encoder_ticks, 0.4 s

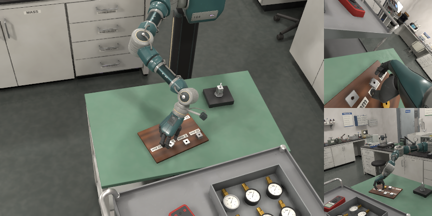R joints 89 38 -102 68 56 -77 95, 695 -301 839, -1 1 -100, 55 -83 -1, 42, tips 15 18 124, 24 75 125, 7 75 125, -10 40 66, -22 39 59. Torso joints 618. Base. Camera 1763 -693 2351, -63 20 -75, 25 97 5
3055,2476,882,2818,2689,1167,3125,42,15,18,124,24,75,125,7,75,125,-10,40,66,-22,39,59,618,0,0,2048

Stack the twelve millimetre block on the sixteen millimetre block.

3037,2473,882,2811,2679,1180,3135,41,15,18,124,24,75,125,7,75,125,-10,40,65,-21,39,60,618,0,0,2048
